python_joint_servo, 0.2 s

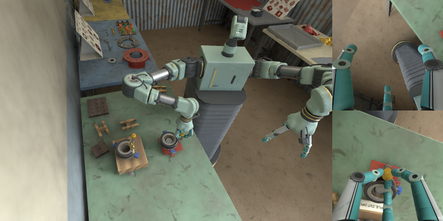R joints 103 59 -106 136 -119 98 -136, 347 -256 79, 0 0 -100, 100 5 0, 18, tips 0 -19 146, 15 9 146, -13 8 146. L joints 122 18 -100 68 -106 126 -84, 542 108 332, 0 0 -100, 0 -100 0, 142, tips 0 82 147, 71 -41 147, -71 -41 147. Torso joints 343. Base. Camera 899 -445 928, -65 10 -75, 7 99 7
right.servo_j([1.801, 1.031, -1.859, 2.382, -2.078, 1.708, -2.380])
right.gripper.move(0.018)
right.move_thumb(0.000, -0.019, 0.146)
right.move_index(0.015, 0.009, 0.146)
right.move_middle(-0.013, 0.008, 0.146)
left.servo_j([2.134, 0.312, -1.753, 1.194, -1.853, 2.203, -1.467])
left.gripper.move(0.142)
left.move_thumb(0.000, 0.082, 0.147)
left.move_index(0.071, -0.041, 0.147)
left.move_middle(-0.071, -0.041, 0.147)
torso.move(0.343)
base.move(0.000, 0.000, 0.000)

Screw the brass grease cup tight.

right.servo_j([1.770, 1.035, -1.826, 2.383, -2.097, 1.728, -2.135])
right.gripper.move(0.004)
right.move_thumb(0.000, 0.001, 0.136)
right.move_index(-0.009, -0.006, 0.129)
right.move_middle(0.011, -0.007, 0.129)
left.servo_j([2.133, 0.312, -1.753, 1.192, -1.853, 2.203, -1.469])
